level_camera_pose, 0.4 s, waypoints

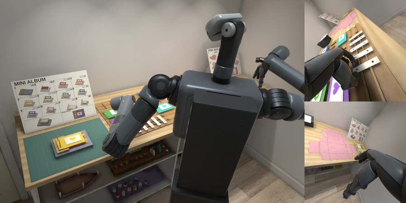R 653 509 1123, 0 100 0, 22 0 98, 96, tips 17 -13 122, 29 106 123, 6 107 125, -18 107 121. L -58 833 1058, 0 100 0, -71 0 -70, 6, tips 17 -29 108, 25 -60 109, 6 -44 71, -13 -40 63. Base. Camera 847, 4 52 85, 100 -7 0
R663627531500600500522500598096t500500500i500500500m500500500r500500500 L486708514500600500429500430006t500500500i500500500m500500500r500500500 B500500500

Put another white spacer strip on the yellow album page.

L485707514500600500429500430000t501493498i500506497m500500496r500499496
